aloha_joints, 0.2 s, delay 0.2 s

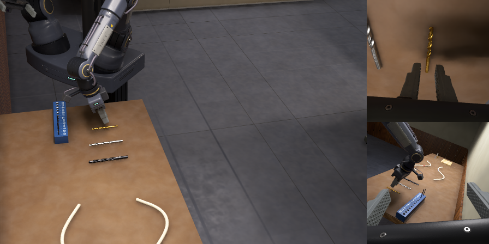R joints -14 -17 -11 141 86 50 30, 320 -50 310, 44 89 -7, 83 -38 40, 110. L joints 16 28 3 100 -43 66 147, 404 387 46, -22 26 -94, -71 -70 -2, 20. Torso joints 487. Camera 1645 1285 1158, -73 -34 -59, -47 88 7
[0.274, 0.483, 0.044, 1.747, -0.744, 1.144, 2.560, 0.18, -0.250, -0.300, -0.191, 2.469, 1.493, 0.868, 0.516, 1.00, 0.487]

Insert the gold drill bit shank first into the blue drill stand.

[0.233, 0.583, 0.015, 1.692, -0.778, 1.216, 2.610, 0.18, -0.250, -0.300, -0.192, 2.469, 1.492, 0.870, 0.516, 1.00, 0.487]
